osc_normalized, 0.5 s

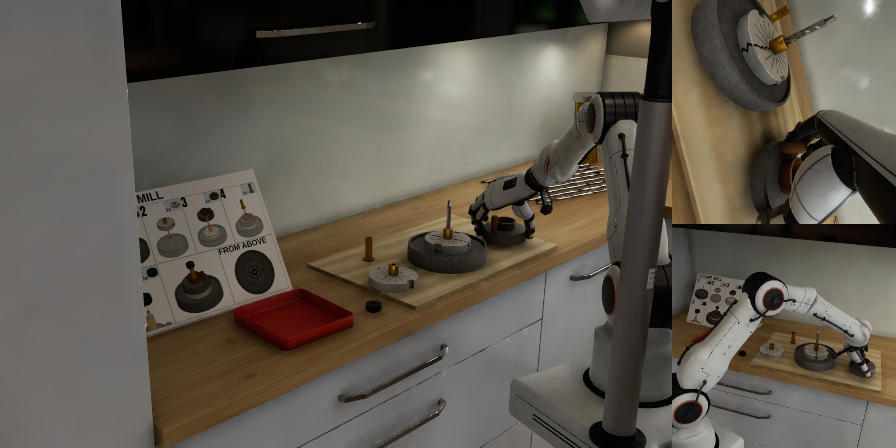R 776 -274 46, 35 -39 -85, 73 68 -1, 107, tips 22 5 177, 30 133 178, 6 134 178, -18 128 173, -39 130 154. Base. Camera -901 1116 783, 84 -44 -32, -46 -89 0

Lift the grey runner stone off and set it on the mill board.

[0.000, 0.003, -0.076, 0.000, 0.000, 0.000, -0.35, 0.000, 0.000, 0.000, 0.000, 0.000, 0.000, 0.000, 0.000, 0.000, 0.000, 0.000, 0.000, 0.000, 0.000, 0.000, 0.000, 0.000, 0.000]
